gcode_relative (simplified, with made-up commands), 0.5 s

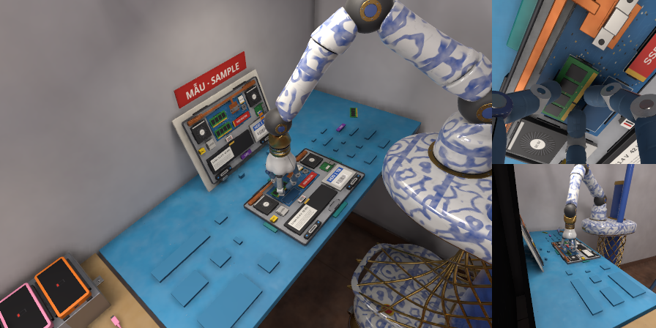R 455 253 29, -1 -1 -100, -100 1 1, 23, tips 0 -22 147, 14 11 145, -14 11 145. Base. Camera 4 794 775, 56 -49 -67, -74 -67 -12

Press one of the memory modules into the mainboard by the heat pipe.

G91 G1 X0.1 Y0.3 Z3.4 A0.0 B0.0 C0.0 S31.3
M100 (thumb) 0.0 -8.1 2.0
M100 (index) 8.5 5.3 2.9
M100 (middle) -6.4 3.5 3.4
